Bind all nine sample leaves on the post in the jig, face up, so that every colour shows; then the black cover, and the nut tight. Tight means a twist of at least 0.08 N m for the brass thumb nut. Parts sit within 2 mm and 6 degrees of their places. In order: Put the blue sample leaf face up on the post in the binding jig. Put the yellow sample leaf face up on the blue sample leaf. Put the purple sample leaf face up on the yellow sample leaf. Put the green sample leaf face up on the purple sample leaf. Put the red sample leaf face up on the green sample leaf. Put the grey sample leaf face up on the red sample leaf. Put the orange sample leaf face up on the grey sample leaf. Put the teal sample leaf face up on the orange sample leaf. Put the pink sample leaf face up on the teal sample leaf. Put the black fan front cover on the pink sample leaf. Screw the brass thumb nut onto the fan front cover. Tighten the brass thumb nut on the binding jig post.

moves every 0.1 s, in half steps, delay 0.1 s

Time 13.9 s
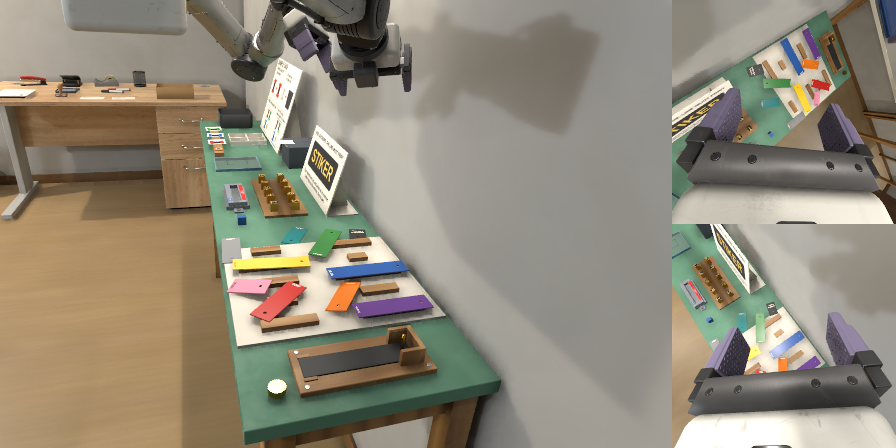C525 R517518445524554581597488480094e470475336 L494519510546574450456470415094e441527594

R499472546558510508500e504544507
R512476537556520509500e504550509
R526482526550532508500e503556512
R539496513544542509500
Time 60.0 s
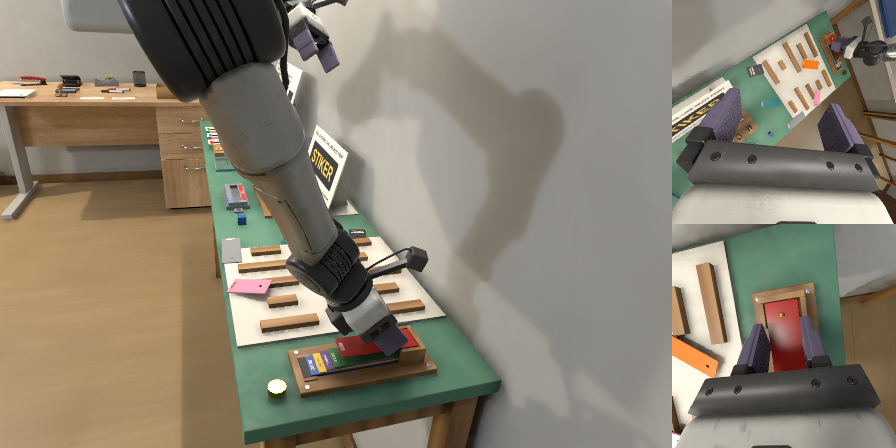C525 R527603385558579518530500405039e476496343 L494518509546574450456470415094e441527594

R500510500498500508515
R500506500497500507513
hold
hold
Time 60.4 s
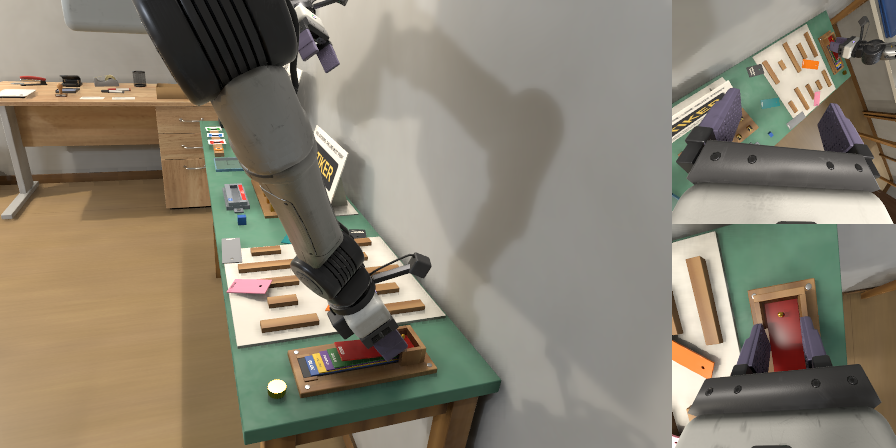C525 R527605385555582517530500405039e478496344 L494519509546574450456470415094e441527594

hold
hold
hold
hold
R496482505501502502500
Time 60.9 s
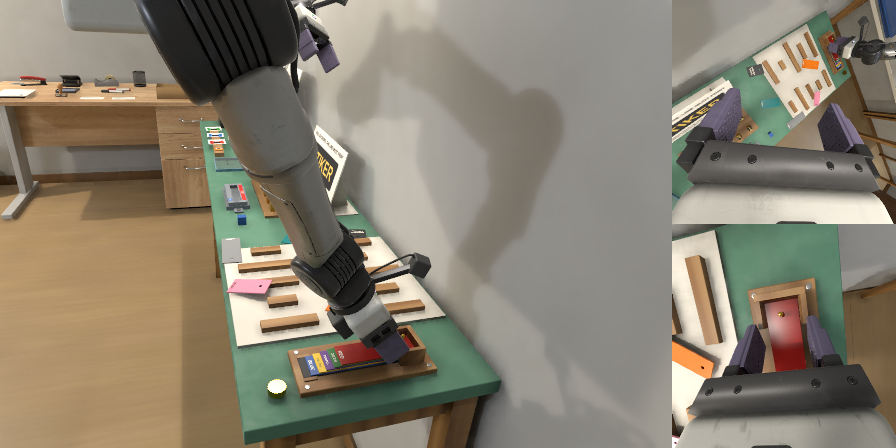C525 R527605385555582517530500405052e478496344 L494519509546574450456470415094e441527594

R486464515503506505500
R464462541510518513500
R440474564516530518500
R424486583518538522500
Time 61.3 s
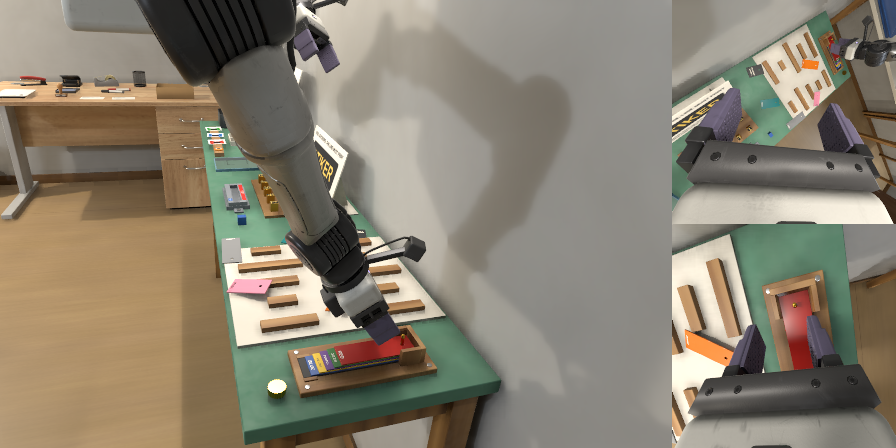C525 R520598393550585516518508402052e477492343 L494519509546574450456470415094e441527594

R421490585517542525500
R422492587516542526500
R423494586514542524500
R420498588513544522500
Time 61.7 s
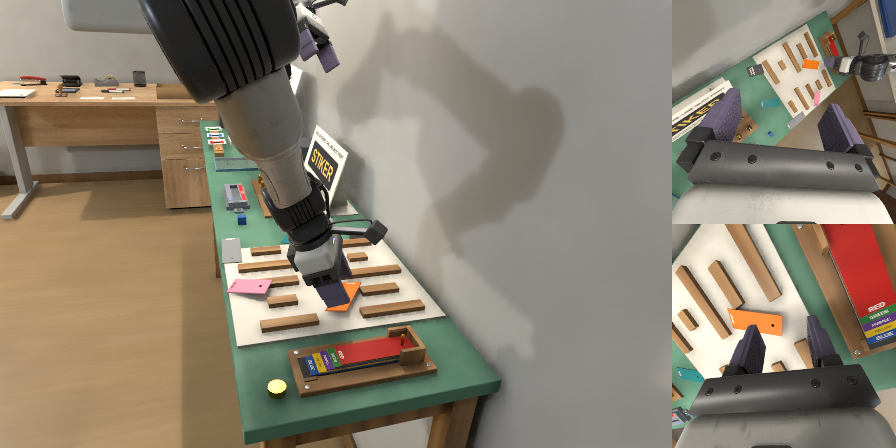C525 R502596413538592512482520404052e479498346 L494518509546574450456470415094e441527594

R420498588512544523500
R419498586511544522500e512562539
R422498584509546523500e512566547
R421500585508546521500e507574554
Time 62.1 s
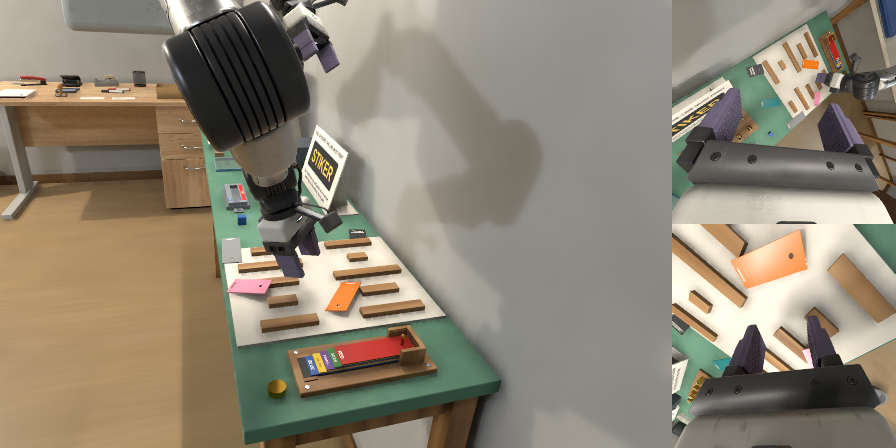C525 R487596428528596509452522415052e481511353 L494518509546574450456470415094e441527594

R422502587508546521500
R420504588505546520500
R422506587503546521500
R422506587502546520500
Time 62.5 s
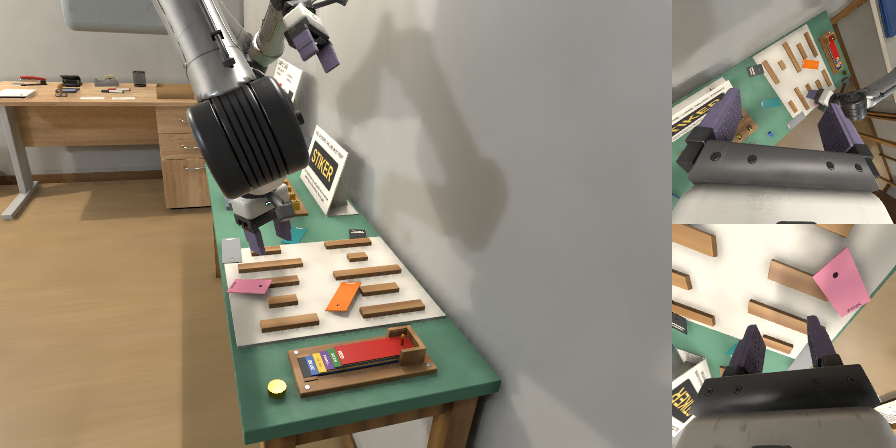C525 R469597448514599505421514440052e479528367 L494519509546574450456470415094e441527594

R422506584500548519500
R421508583499546517500
R426508579498544515500
R440506564498534513500
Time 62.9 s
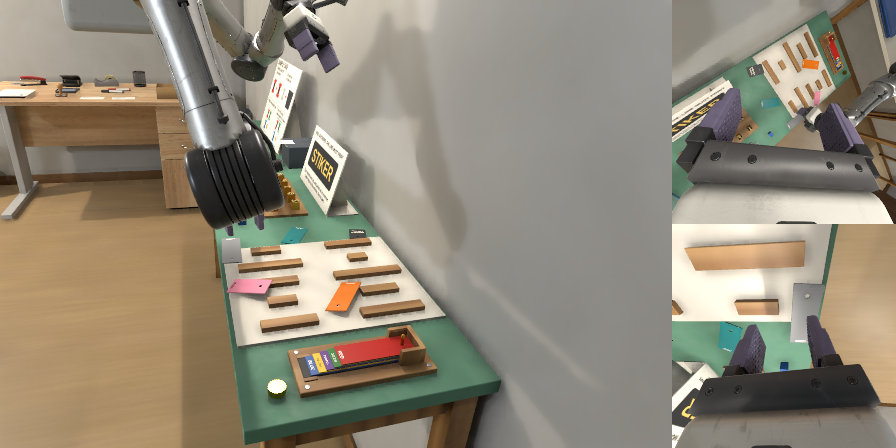C525 R455598463505600501406505465052e470544383 L494519510546574450456470415094e441527594

R459504544499524510500
R480502521499514505500
hold
hold
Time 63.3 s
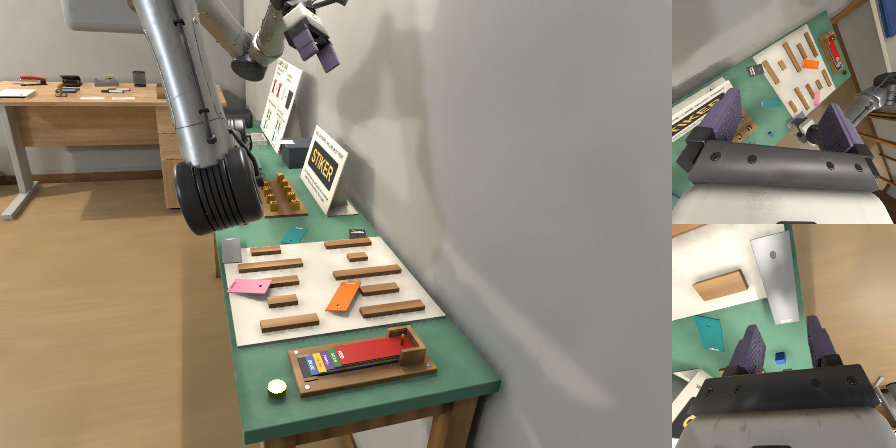C525 R449598469500600500403500477052e465549389 L494518509546574450456470415094e441527594

hold
R500516500
R498534501
R497548499
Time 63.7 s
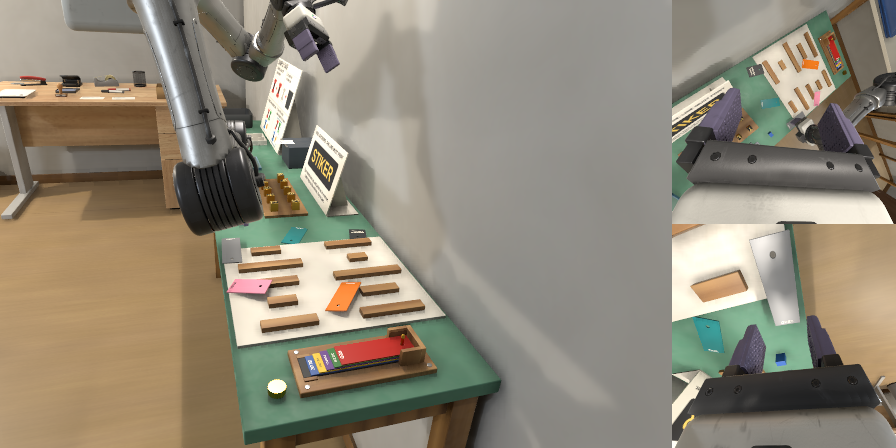C525 R449602469500600500403500477052e465549389 L494519509546574450456470415094e441527594

R497548499
R500540500
R500530500
R500518500
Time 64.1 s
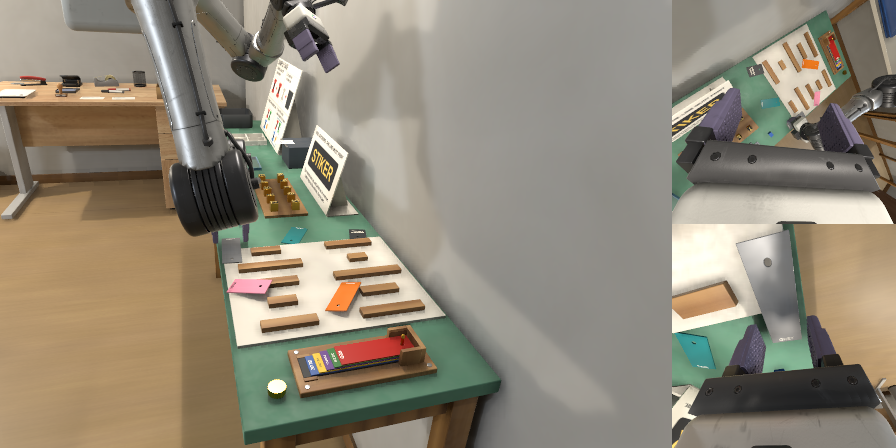C525 R449610469500600500403500476052e463550390 L494519510546574450456470415094e441527594

R499510498
R500506500
hold
hold
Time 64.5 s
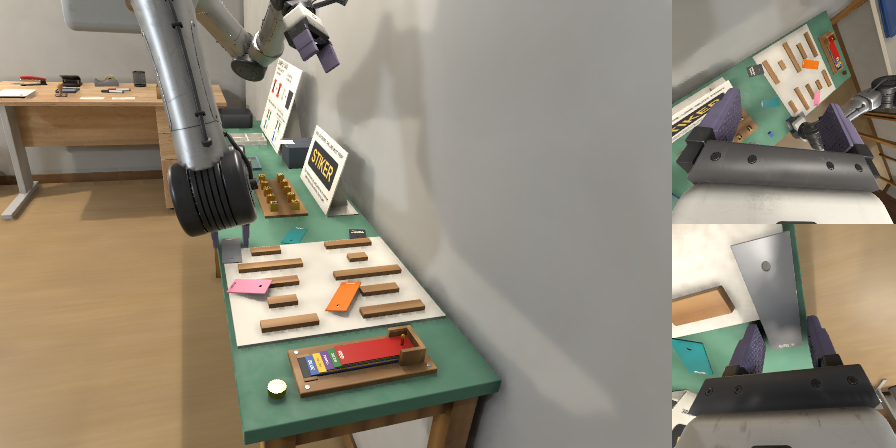C525 R449612469500600500403500476052e463550390 L494518509546574450456470415094e441527594

R500500500501500502480
hold
R500502500500500500500
hold
hold
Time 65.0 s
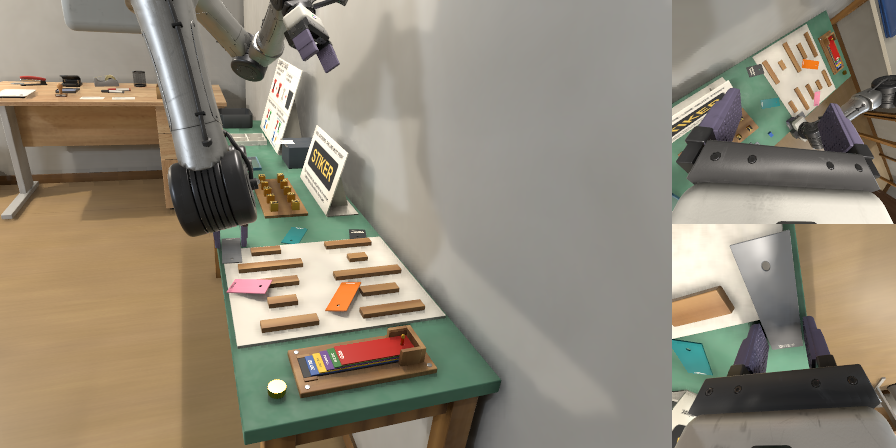C525 R449612469500600500403500476040e463550390 L494518509546574450456470415094e441527594

hold
hold
R500500500500500500490
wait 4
R504480495500498500500e513494494
R511462487500492500500e523486484
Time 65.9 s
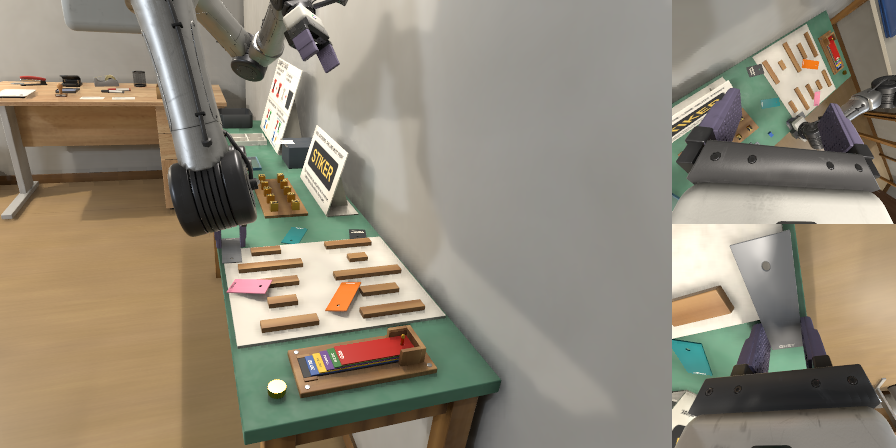C525 R449611469500600500403500476039e464550390 L494519510546574450456470415094e441527594

R532458460500478500500e539468460
R550468432500466500500e552448438
R565478414500456500500
R569484409500452500500
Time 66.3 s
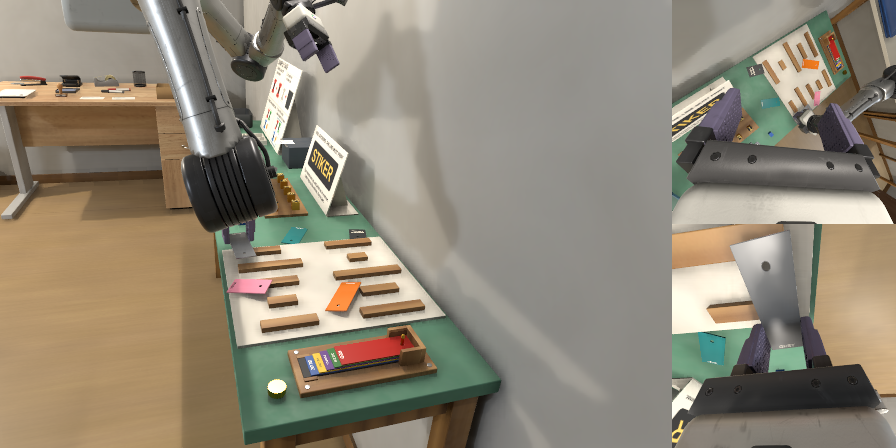C525 R458604457500600500410500455039e473540379 L494518509546574450456470415094e441527594

R568486412500452500500
R568488412498452501500
R569490409498452501500
R569492409501452502500
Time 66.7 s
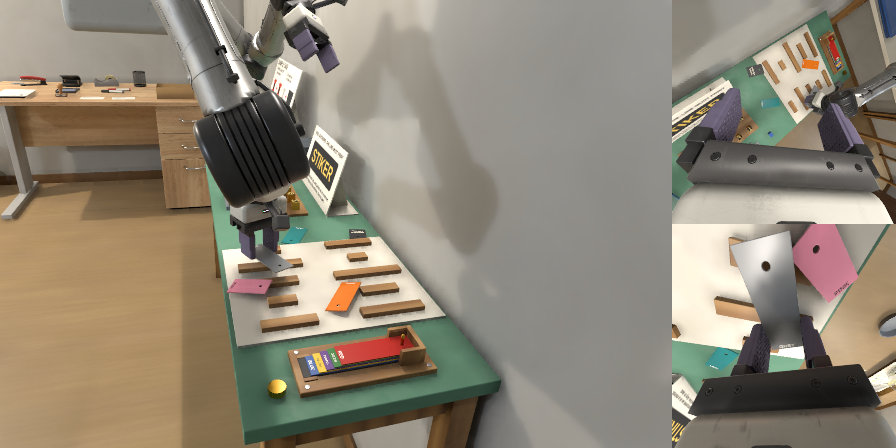C525 R474601436499600500434499425039e482523364 L494518510546574450456470415094e441527595

R569492409501452502500
R569494409500452500500
R569494409500452500500
R569496409500452500500
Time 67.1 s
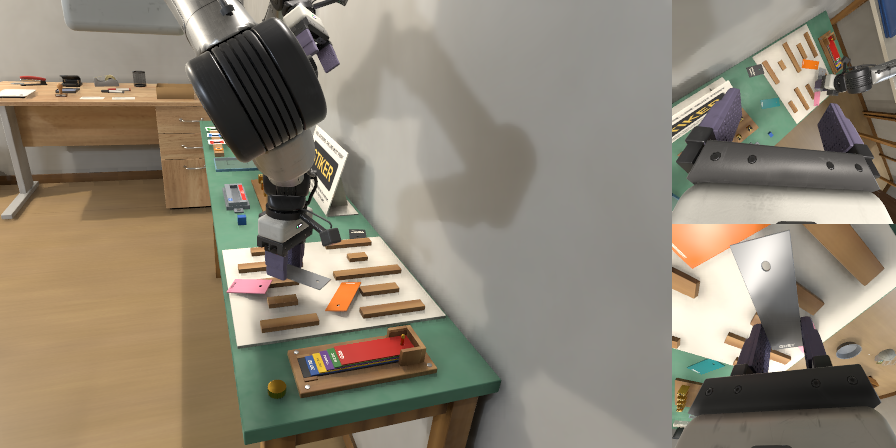C525 R487600420499600500460499408039e484507353 L494518510546574450456470415094e441527594

R569498409500452500500
R570500411500452500500
R569500409500452500500
R569502409500452500500
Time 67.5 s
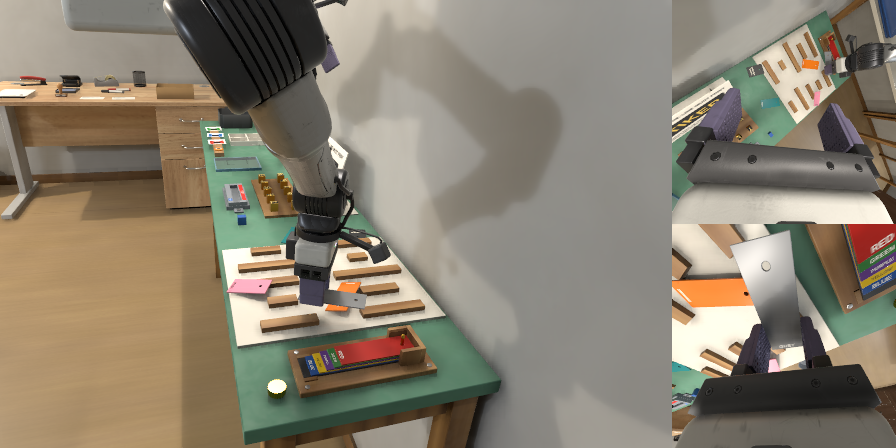C525 R503600399498600500497500400039e483496347 L494518510546574450456470415094e441527594

R567502410500452500500
R564502417500454500500
R551502434500462500500
R536502455500474500500
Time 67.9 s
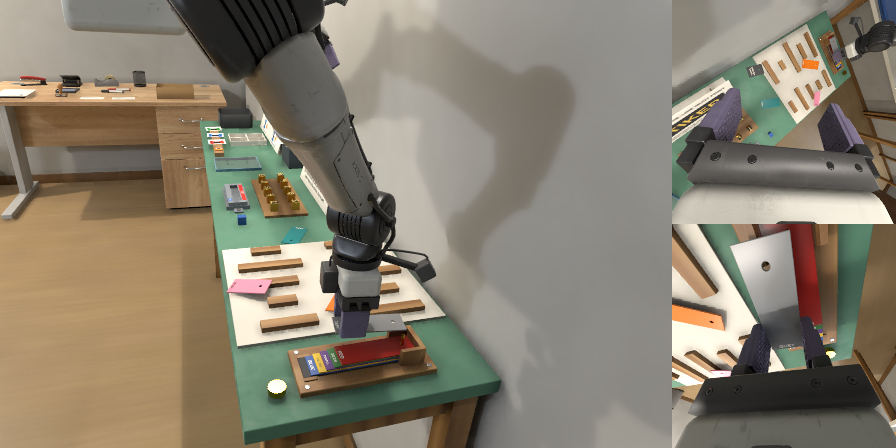C525 R515600383498600500526500403039e482490345 L494518509546574450456470415094e441527594

R516502476500486500500
R506500491
hold
hold
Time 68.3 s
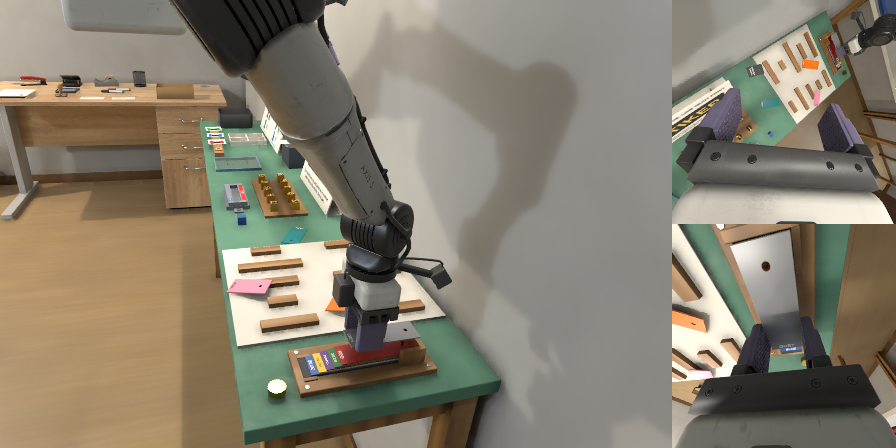C525 R516600381498600499529500404039e482490345 L494518509546574450456470415094e441527594

hold
hold
hold
R499500503
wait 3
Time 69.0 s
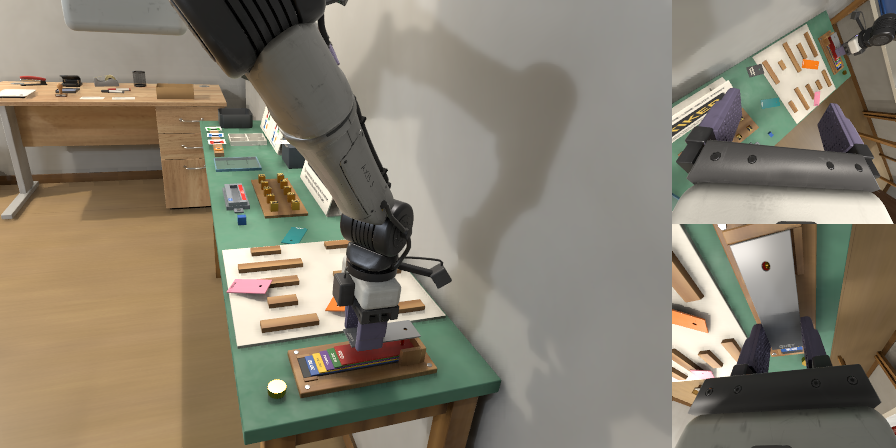C525 R516600382498600499530500404039e482490345 L494518509546574450456470415094e441527594

R497506499498500501500
R497510499
R497512499
R500512500
R499510498
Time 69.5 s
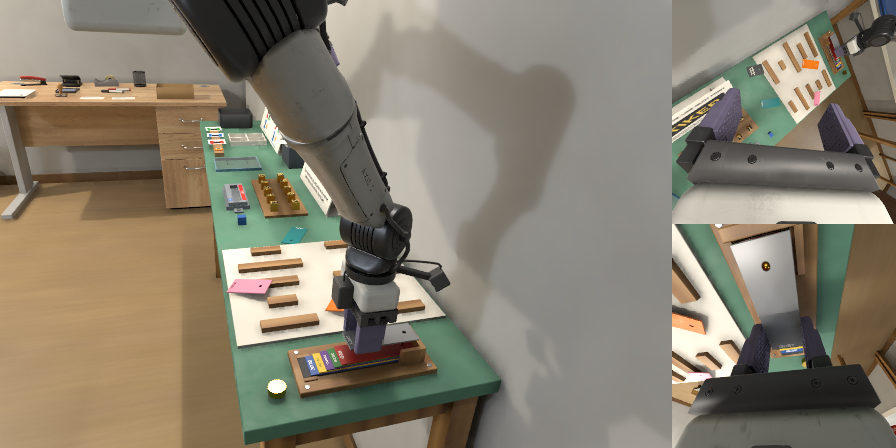C525 R516602381498600499530499404039e483492346 L494519509546574450456470415094e441527594

R497506499501500502500
R497504502
R498504504
R501502502
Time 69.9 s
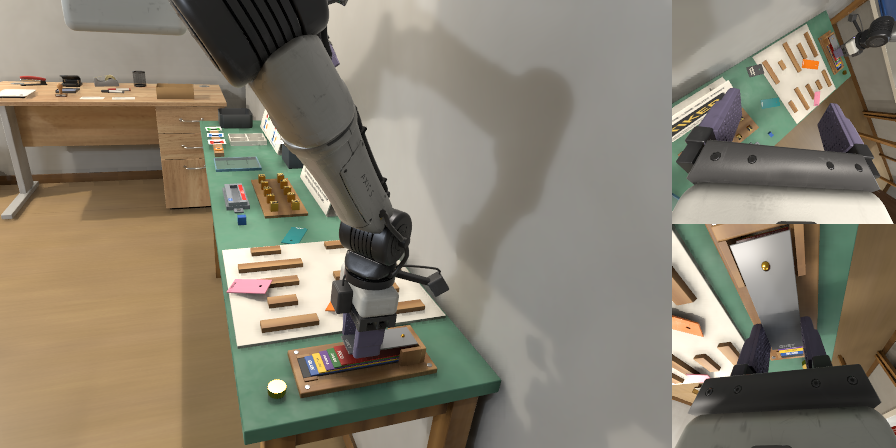C525 R516603382497600499529500404039e483492346 L494518509546574450456470415094e441527594

R504502500
R502502499
R497502499
R496502500
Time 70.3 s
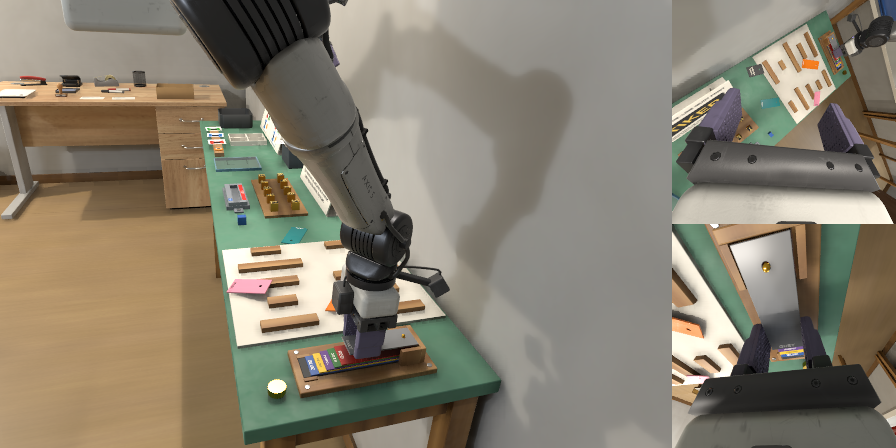C525 R516604382497600499529500404039e483492346 L494519510546574450456470415094e441527594

R501504502
R503508501
R500512500
R498512501499500503500
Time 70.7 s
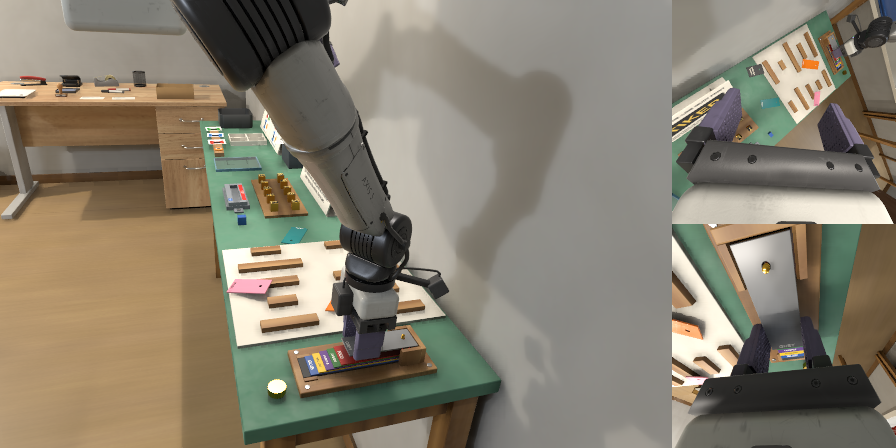C525 R516605382497600499529500404039e484494347 L494518509546574450456470415094e441527594

R500510500498500504514
R501504502499498503513
hold
R498500501500500500500
